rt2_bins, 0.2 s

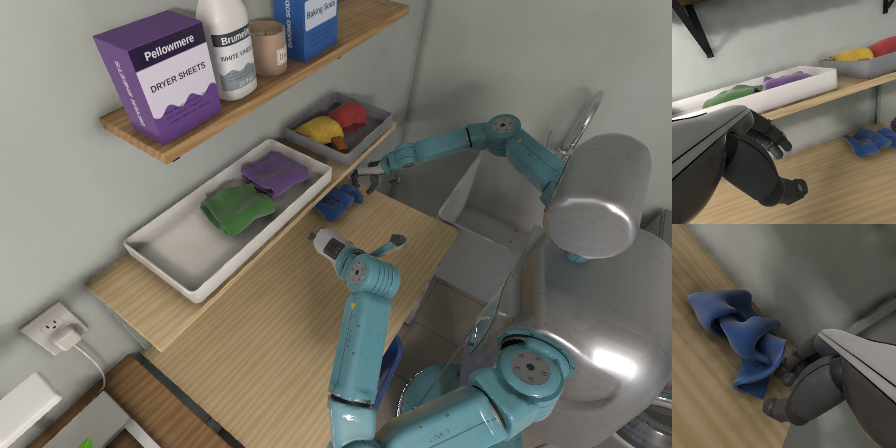R 672 -272 895, 12 2 -99, 98 16 12, 29, tips 15 25 125, 21 69 125, 4 69 126. L 497 167 1142, 21 -49 -84, -97 -5 -22, 41, tips 15 -19 124, 21 -75 126, 4 -75 125. Base. Camera 229 590 1787, 36 -56 -75, -82 -57 3

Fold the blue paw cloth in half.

0 128 129 125 128 128 128 179 128 128 128 128 128 128 128 128 128 125 121 113 109 139 125 146 128 128 128 128 128 128 128 128 128 128 128 128
